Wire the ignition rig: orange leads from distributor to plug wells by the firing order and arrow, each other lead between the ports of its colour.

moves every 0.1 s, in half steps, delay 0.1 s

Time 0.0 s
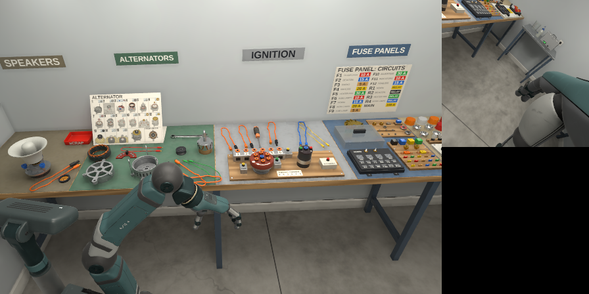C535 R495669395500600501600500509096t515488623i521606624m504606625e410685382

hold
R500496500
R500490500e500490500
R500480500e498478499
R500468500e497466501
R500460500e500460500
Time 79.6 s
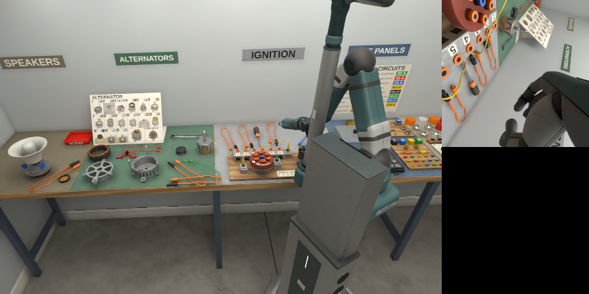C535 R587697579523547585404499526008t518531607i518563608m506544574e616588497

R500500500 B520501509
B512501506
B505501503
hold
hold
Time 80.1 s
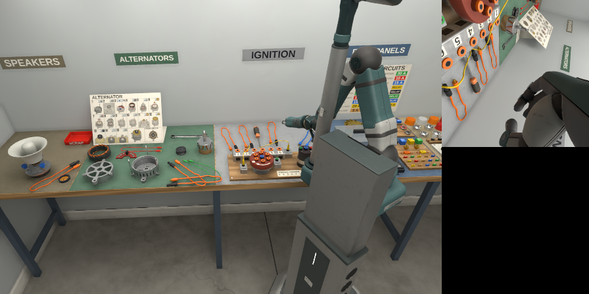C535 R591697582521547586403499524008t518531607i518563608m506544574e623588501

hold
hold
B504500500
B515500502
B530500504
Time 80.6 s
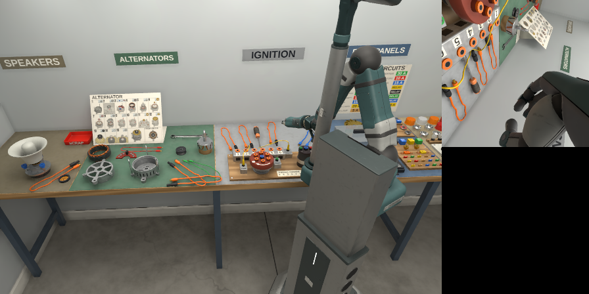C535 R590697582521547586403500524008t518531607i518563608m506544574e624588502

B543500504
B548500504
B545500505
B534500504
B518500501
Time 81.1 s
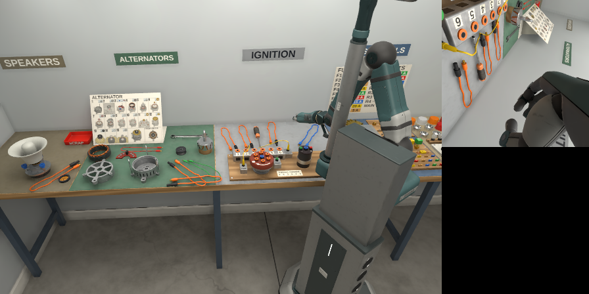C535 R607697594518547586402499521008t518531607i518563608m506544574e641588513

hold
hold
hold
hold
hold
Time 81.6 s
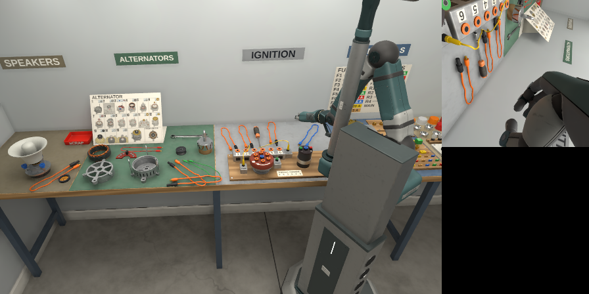C535 R609697595519547586402499521008t518531607i518563608m506544574e645588515

hold
hold
hold
hold
Rt500499502i499501503
Rt500491510i498511512
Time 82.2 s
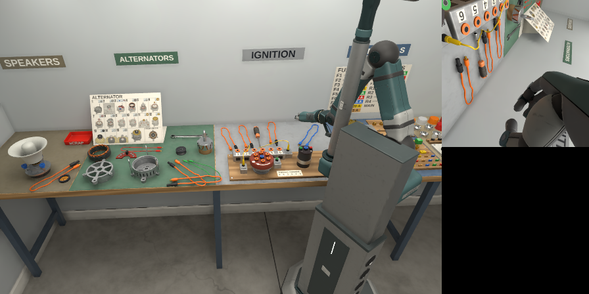C535 R609697595518547586402499521008t518531607i518563608m506544574e644588515

Rt501479517i497527517
Rt500467516i497536512
Rt499468508i500530504
Rt497476500i501517498
hold
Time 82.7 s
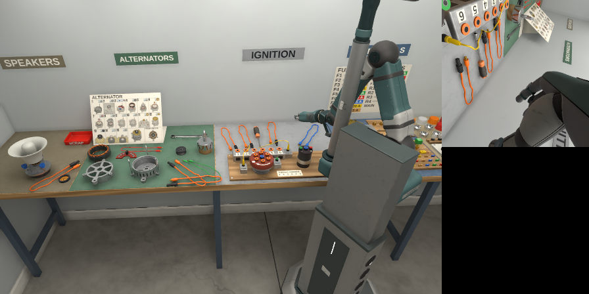C535 R609697595518547586402499521057t518500626i514600625m506544574e644588515

hold
hold
R492500503497500501500t499500500i500498500
R447498519483498507500t500511501i500488500
R396494536468498516500i500489500
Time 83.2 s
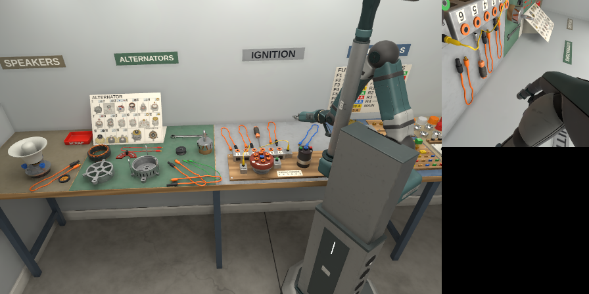C535 R608697595518548586402499521070t516488623i515602625m506544574e644588515

R373494543461502517500t500513500i500492499
R368494543459504516500t500512500i500491499
R368494543458506513500t500513500i500487500
R366496542459508511500t500514500i500487500
R368506538462512510500t500512500i500488500
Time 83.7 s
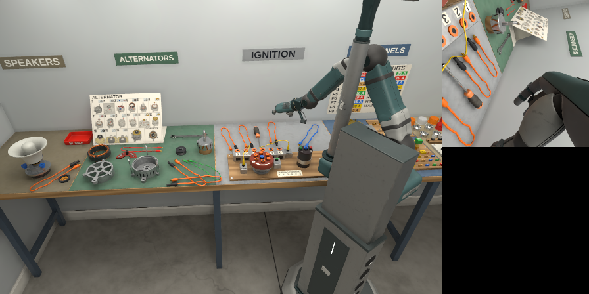C535 R577697606512576564403495525042t516506624i515584625m506544574e635593519

R375522533465512508500t500511500i500490500
R400554523473510505500t500509500i500495500
R429582510480508504500t500507500i500496500
R453596500488506503500t500507499i501489498m500500499
R470600494492504503500t500502500i500498500m499500500
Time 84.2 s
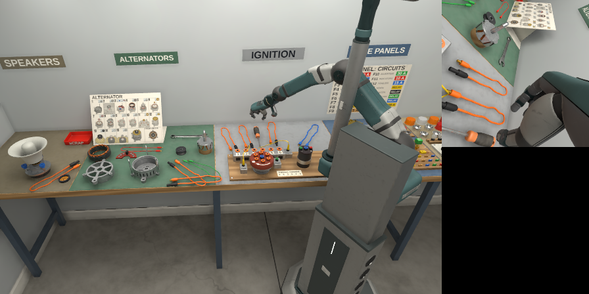C535 R548708613513592537407499536020t515522624i515571625m506544574e619611530

R477598493495502502500t500511498i501489498m500500499
R481598493496502500500t502524493i503479493m500500497
R487588496t499498501i499504501m500500501
R493572497499500502500t499491502
R499540497m500500502
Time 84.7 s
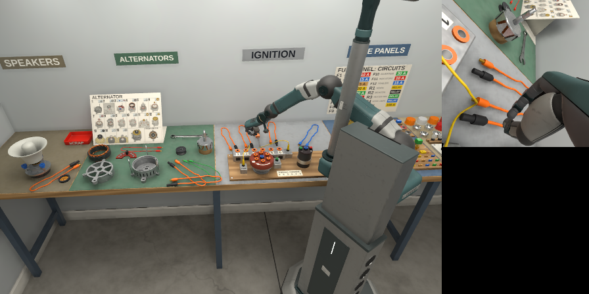C535 R542735612514594531408501538000t516539621i518553621m506544572e610629537

R501512498
hold
hold
hold
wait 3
R502520501
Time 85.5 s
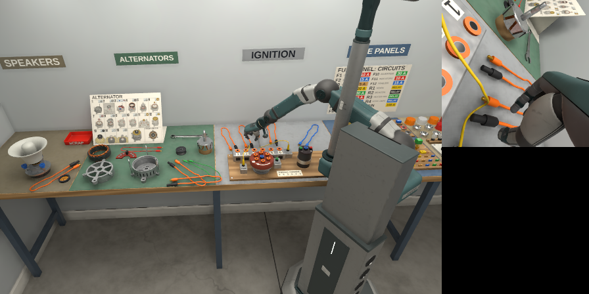C535 R542740611513594531408500538017t515524624i515569626m506544574e609633538

R502542501
R502544501
R500534500
R500526500502500501500
R500518500
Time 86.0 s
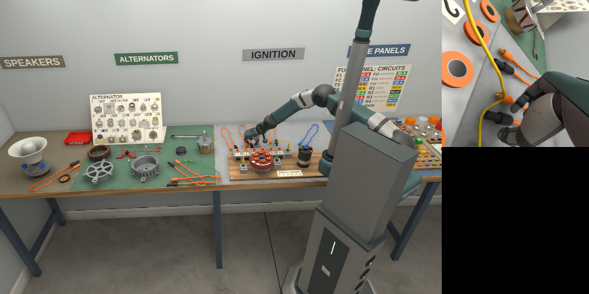C535 R542749612513594532408500538017t515524624i515569626m506544574e608639539

R501512498
hold
hold
hold
Rt500506500i500494500
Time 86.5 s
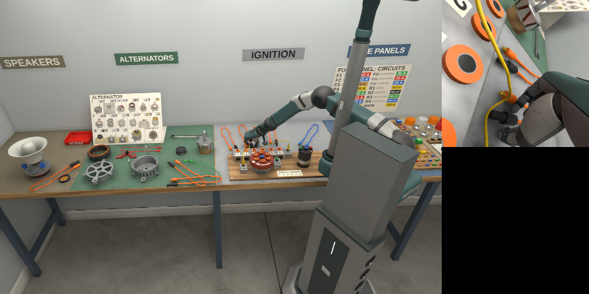C535 R542751612513594532408499538017t515524624i515569626m506544574e608641540

R500504500
Ri501494500
Rt501505500i501493500
Rt501505500i501492500
Rt501501500i501496499
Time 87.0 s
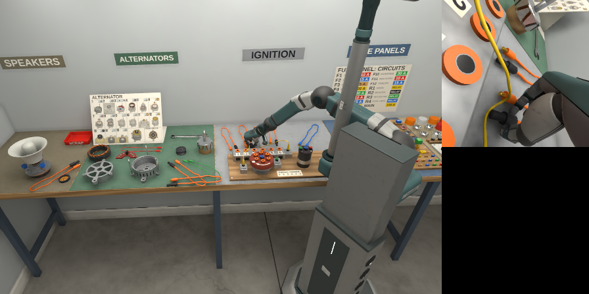C535 R542751612513594532408499538009t514530625i515565627m506544574e607641540

Rt501504498i501493497m500500499
Rt501508497i502490496m500500497
hold
Rm500500497
R501494498497502501500m500500497
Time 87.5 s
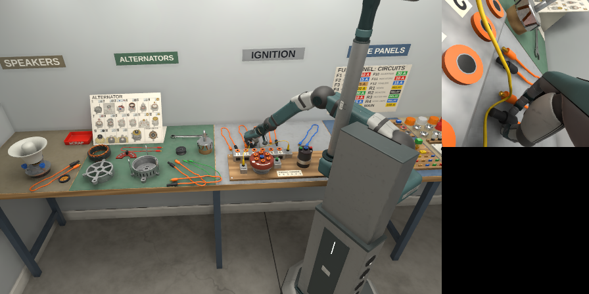C535 R542751612513594532408499538007t515531624i515562625m506544572e607641540

R496484498493506501500m500500497
R487478505485518508500t500505499i500494499m500500497
R479478507475532515500t500503499i500496499m500500497
R472486511468544520500
R469494514468552525500m500500499
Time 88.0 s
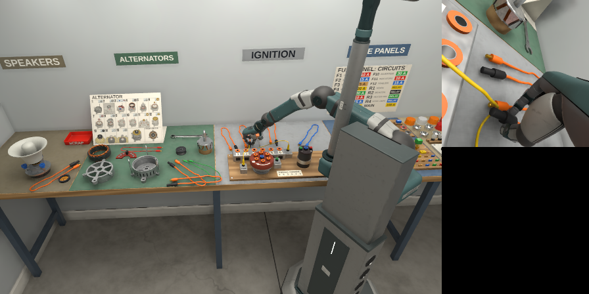C535 R538747612510598516416499555008t515530624i515562626m506544567e607641540

R472500517470556530500t500505499
R473498520473556533500i501495499
R476498522476554535500t501507499i501494499
R480502524480554537500i501493498m500500499
R482502527484550541500t501508499i501492498m500500498
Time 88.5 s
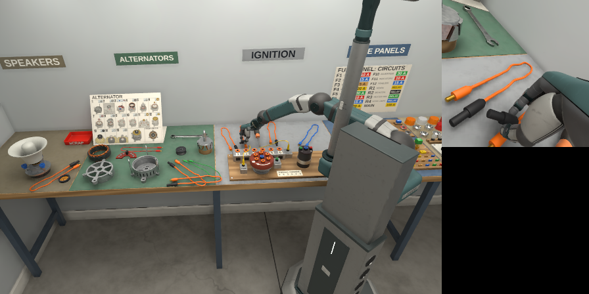C535 R530747616481598491455500589008t515531624i516562626m507544567e607649541

R486502529488546543500t500508498
R489504528491542542500m500501498
R492504530493536541500m500501498
R495502533497532543500t501507498
R500506533499530544500t501506499
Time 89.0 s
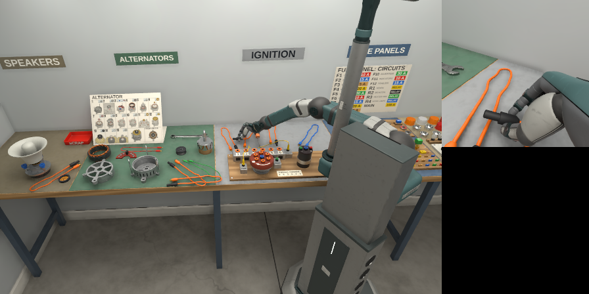C535 R524747624442581496494500600006t514532624i516561626m507545564e607655543

R503514535501526543500t501507498m500500501
R506522534504522542500i501493498
R505524522504514529500t501508498m499500500
R505520509i501493498m500500499
R504512502t500505499i500495499
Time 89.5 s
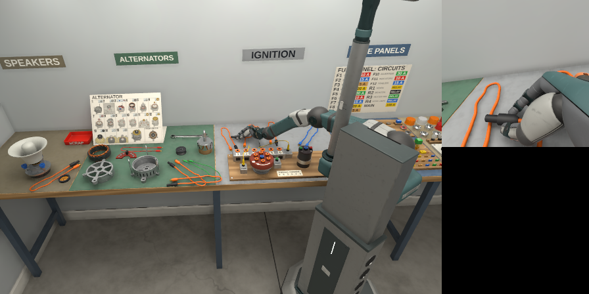C535 R524751633419558511513500599006t515532624i516560625m506545564e609668545

R502504501t500504499i500497499m500499501
R502502501500500500500m500499503
Ri501496499
Rt500507498i501494498
Rt500515495i502487495m500500501
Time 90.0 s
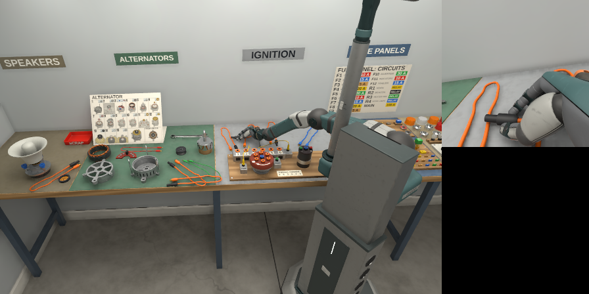C535 R524752633419557511513500599006t516531624i516560625m506544566e609670545

R500500500t501525491i504477491
R500492500t503533485i506470485m500501499
R501480498m500501498
R505446498509494491500t503527489i502475488m500500497
R511412496517486479500t503519493i502482493m500500497
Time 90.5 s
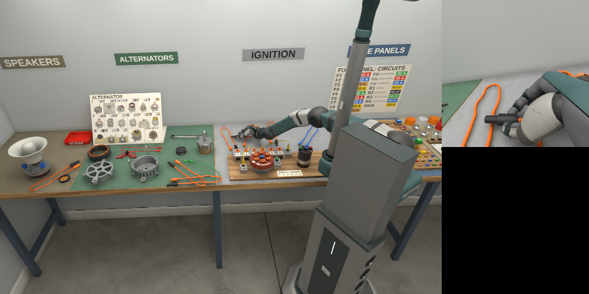C535 R524749632420558511512499599004t514533624i516559625m507545565e609668545

R514390494520484472500t503517494i502484494
R515388492519482469500t504521492i503480492m500501499
R523396489524480465500t504525490i504477490
R534404485525476461500t505528488i505474488
R548424479527476458500t505530487i506471486
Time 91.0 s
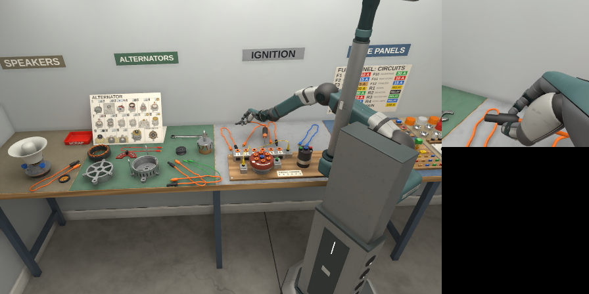C535 R531721631437576513492477597004t514533624i518559625m507545563e612639543

R559448475528474456500t505531486i503469484
R567468472529474454500i505470485
R571480472529474454500
R572486470529474454500
R575488469529472454500
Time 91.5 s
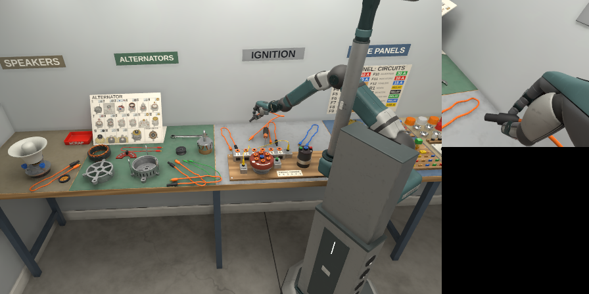C535 R549711625468591525457463582004t514533624i516559625m507545563e620617537

R577488470527472453500
R577488470525474452500
R577490470524472454500
R577490470524472454500
R578490471524472454500
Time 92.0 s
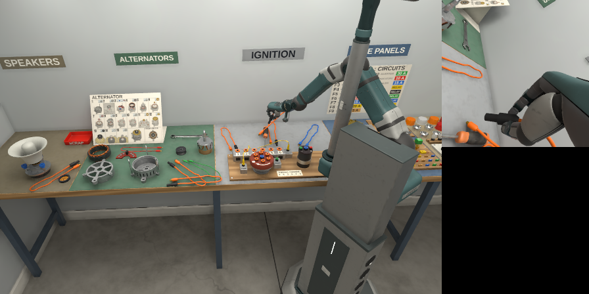C535 R571708617499589545423471557004t514533624i516559625m507545563e629604530

R578490471524472454500
R580492472523472453500
R580492472523472453500
R555494482516482468500
R522496495
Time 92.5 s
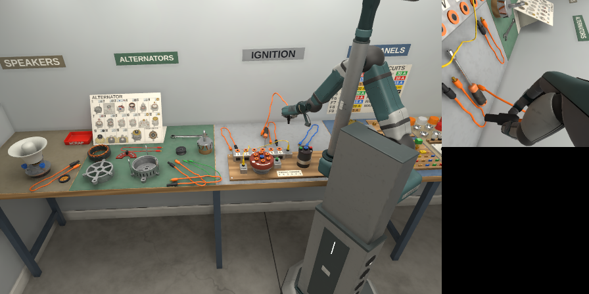C535 R593704610519572566405498530004t514533624i516559625m507545563e637595523

Rt506530486i506471486
Rt505523491i504478491m500500499
R502500501500500500500t504516495i502485495
Rt503514495i502486495
hold
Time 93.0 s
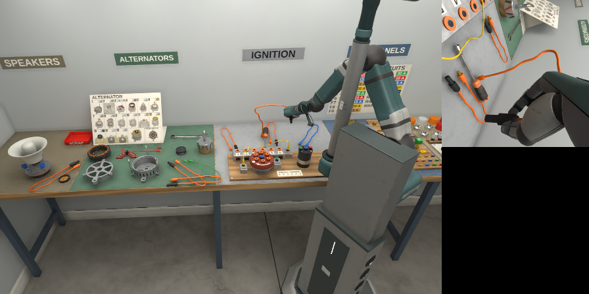C535 R594704610520571567404500529005t515533624i515560626m507545562e639594523

Rm500500501 B499500500
B491500501
B477500502
R495500496 B463500503
B452500504
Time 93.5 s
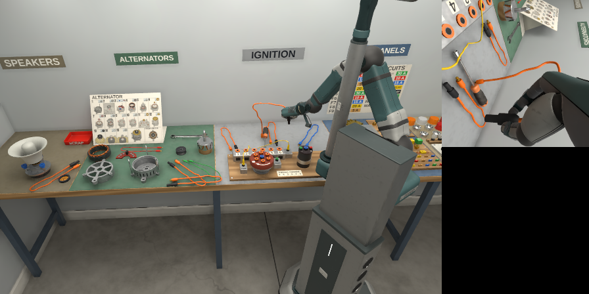C535 R588704606520571567404500529005t515533623i515560626m507545563e635594520

B447500504
B447500504
B453500504
B464500503
B478500502
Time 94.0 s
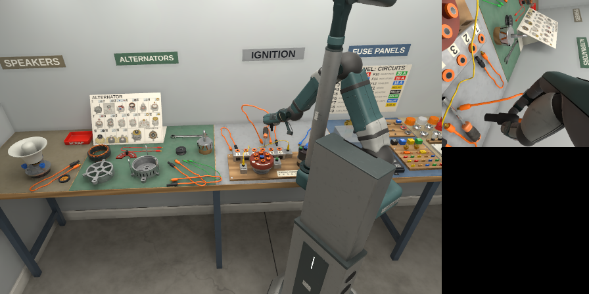C535 R563704590519571568404500527005t515533623i515560626m507545563e611594505

hold
hold
hold
hold
hold
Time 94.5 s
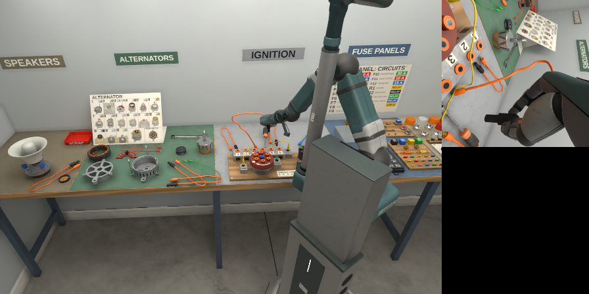C535 R560704589519571568404500527005t515533623i515560626m507545563e606594502

hold
hold
hold
hold
R517536484
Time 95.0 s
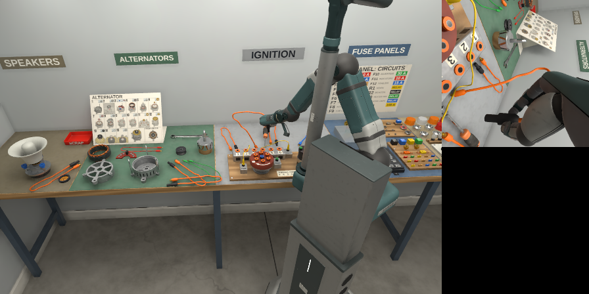C535 R560704588519571568404500527005t515533623i515560626m507545563e606594502

R532570471500502500500
R527574475t502514496
R516566485500502500500
R508554493
R504540495
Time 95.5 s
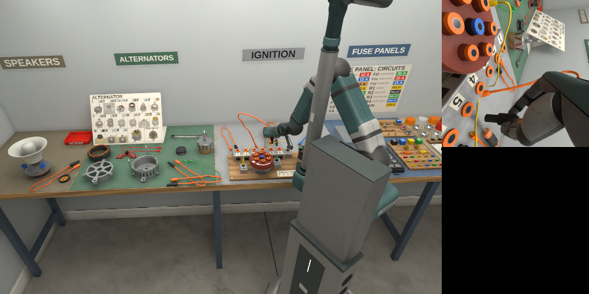C535 R565721583520571567404500529005t515533624i516560625m507545563e603600509

R501522498
hold
hold
hold
hold
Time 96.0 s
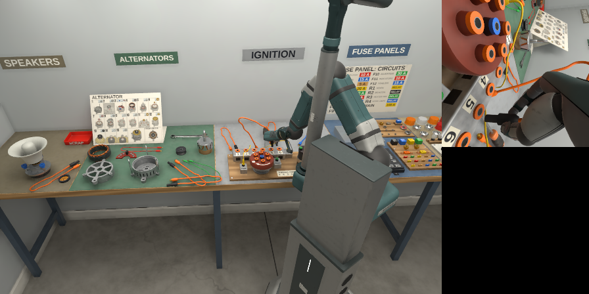C535 R566725583520571567404500529005t515533624i516560625m507545563e601604513

R498502499497506510500
R498504499494512517500
R500508500495512515500
R500512500497508512500
hold
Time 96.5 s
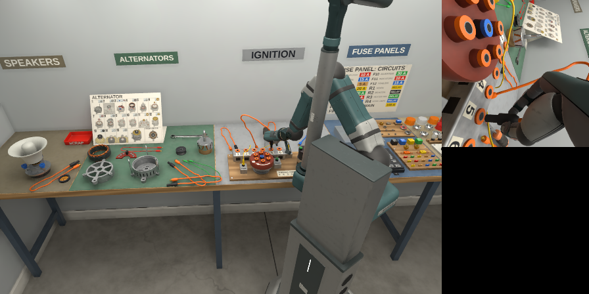C535 R565727583518575563407492536005t515533624i516560625m507545563e601605513

hold
hold
R501500498
hold
hold
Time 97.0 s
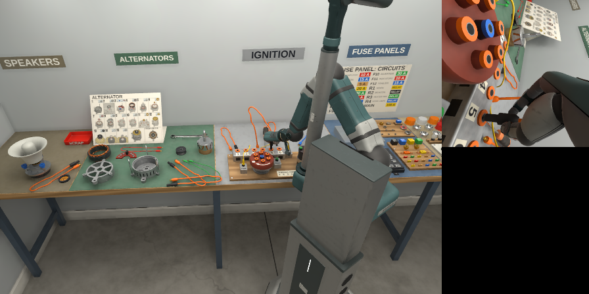C535 R565727583517576563407491537005t515533624i516560625m507545563e600605514

hold
hold
hold
hold
R499502502
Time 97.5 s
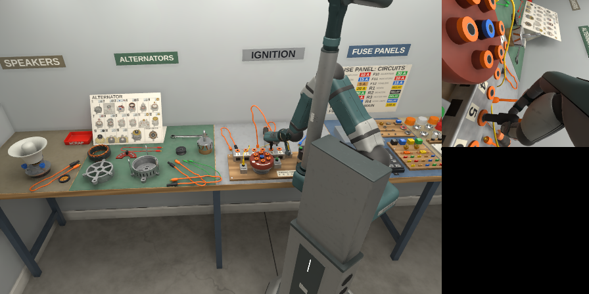C535 R565727583517576563407491537005t515533624i516560625m507545563e600606514

R500504504
R501504503
R502504501
R501506498
R501508498
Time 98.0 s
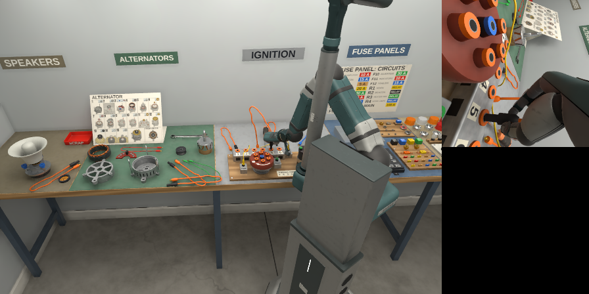C535 R565728584517576563407491537005t515533624i516560625m507545563e600606515

R501508498
R499506497
R499504497
R502506496
R504508497
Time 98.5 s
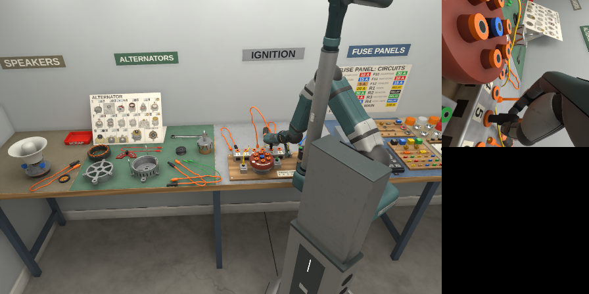C535 R565730583517576563407490537005t515533624i516560625m507545563e600608516

R505508498t502517494i503482493
R504510500500502500500t503521493i504478491
R504512502t503524491i505475489
R500512500500500500500t503527489i505473487
R498510499t504529487i506470485
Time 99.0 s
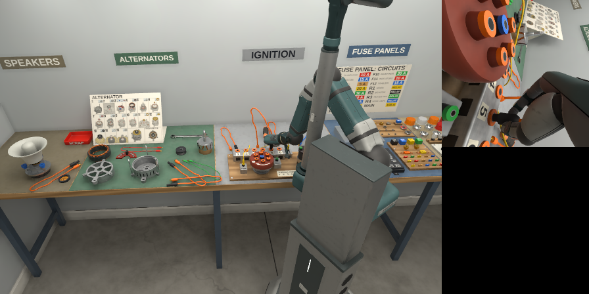C535 R566732583517576563408490537004t515534624i516560625m507545563e599609517

R501508498t504530486i506469484
R504506497t505530486
hold
hold
R501502498t503516495i503483494
R501500498t500499500i500499500
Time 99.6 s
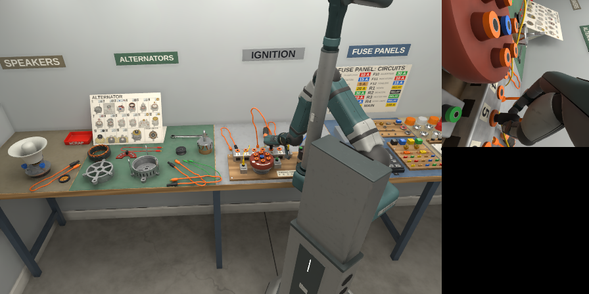C535 R566733583517575564408489537003t514535623i516560625m507545563e599610517

Rt500498500i500502500
R500500500498500499500t500496500i499504500
R499494502495504502500
R501486503492508507500
R500482504491510509500t500498500m500500502
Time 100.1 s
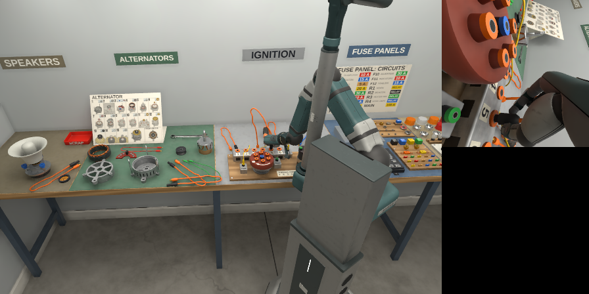C535 R566732583517577562408490538009t514531624i516564626m507545563e599609517

R500484504492508507500m500498506
R501490503496506505500t501499501m500499504
Rt501499501m500499507
R500500500
R500500500500500500500m500500505
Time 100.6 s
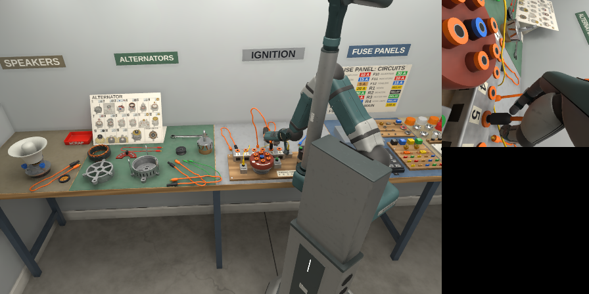C535 R566729583516581556411487544011t515529624i516565626m507544568e601606515

Rm500499503
Rm499500502
Rm499500502
R498502499
hold
hold
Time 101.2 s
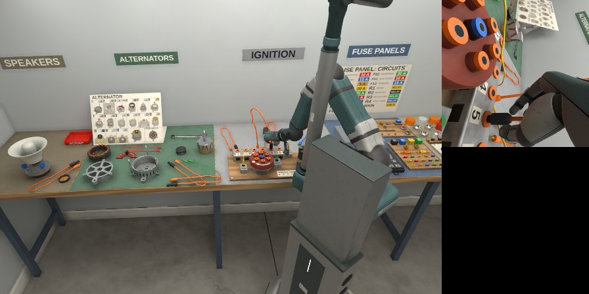C535 R566729583516581556411487544011t515528625i516565626m506543574e601606515

hold
R502498501498500499500t500506500i500494500
hold
R500498500t500506500i500493500
Rt500501500i500493500
Rt501514495i502485495m500500499
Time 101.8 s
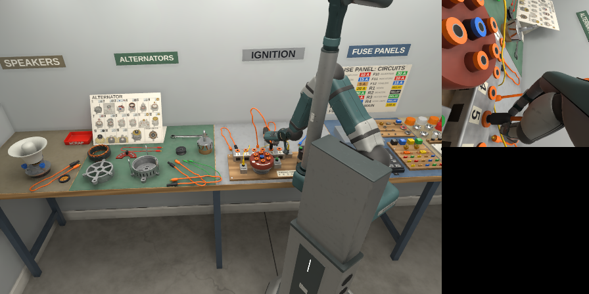C535 R566729584517581556411488544005t515532625i516561626m506543574e601606515

Rt503528488i505473487m500500497
Rt505540479i508464477
R501502498t506540479i508464477m501500497
R502506496t506540477i508462475m501500497
R503512495m500500497
